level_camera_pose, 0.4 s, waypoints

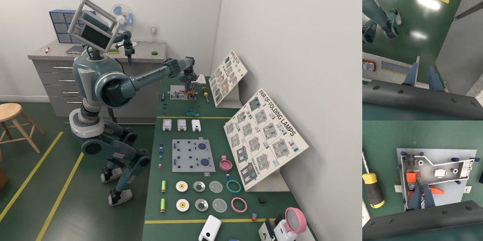R 72 655 1231, 0 100 0, -96 0 -28, 9. L -391 573 1499, 0 100 0, -10 0 99, 27. Base. Camera 695, 2 61 79, 100 -4 0
R518664558500600500404500472009 L402643625500600500490500599027 B500500500

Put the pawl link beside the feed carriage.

R518664558500600500404500473024 L402643625500600500489500599027
